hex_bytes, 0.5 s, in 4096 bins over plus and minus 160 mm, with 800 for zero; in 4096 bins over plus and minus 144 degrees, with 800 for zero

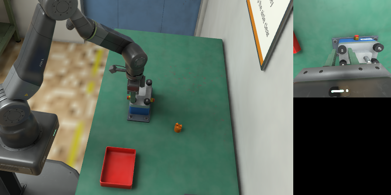R 9 1059 938, 0 100 0, 5 0 100, 34. Base. Camera 1175, 5 75 66, 100 -6 0

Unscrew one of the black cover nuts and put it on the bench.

7FE7FE8037FF801B4FB07800800800
